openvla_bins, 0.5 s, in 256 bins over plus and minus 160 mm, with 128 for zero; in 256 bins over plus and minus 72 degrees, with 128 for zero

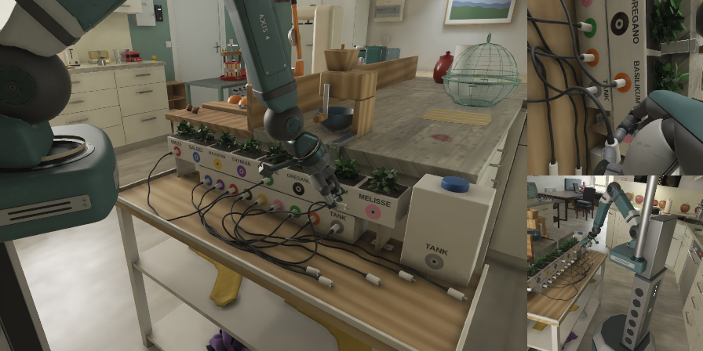R 166 70 738, 48 88 -4, 35 -15 92, 3, tips 21 34 107, 18 58 108, 7 45 62. Base. Camera 504, -1 -92 -39

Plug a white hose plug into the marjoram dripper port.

55 100 197 120 98 121 0 128 129 127 128 128 128 128 128 128 128 128 128
